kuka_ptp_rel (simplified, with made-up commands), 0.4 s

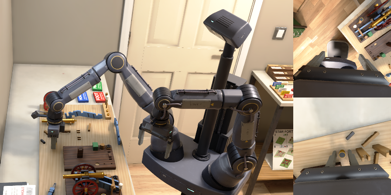R joints 56 29 21 82 -30 61 26, 397 -551 29, 0 0 -100, -79 -61 0, 36. L joints -49 31 0 78 -13 86 51, 372 -65 251, 0 0 -100, 0 -100 0, 110. Torso joints 477. Base. Camera 1512 482 1208, -76 -41 -50, -54 83 14

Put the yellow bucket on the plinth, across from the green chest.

R: GRIP(0.0)
